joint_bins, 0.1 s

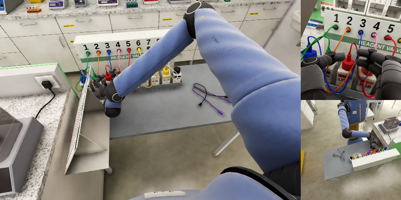R joints 91 13 -125 114 -35 -104 -119, 816 56 970, 100 2 1, 2 -99 13, 27, tips 0 -25 159, 15 24 160, -15 24 160. Torso joints 696. Base. Camera 132 -22 1507, 62 -16 -77, -25 -97 0

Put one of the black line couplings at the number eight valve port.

130 134 131 137 126 131 123 45 128 128 128 128 128 128 128 128 128 128 128 128 128
